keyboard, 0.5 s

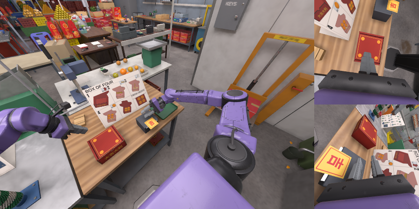R -84 546 438, -82 46 -35, -55 -81 22, 28. L -359 457 263, 34 88 33, 70 -1 -71, 0. Base. Head -38 46. Camera 1481, 0 72 69, 100 0 0

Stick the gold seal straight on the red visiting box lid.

R> d89 f2 s7 i11 q8 j15
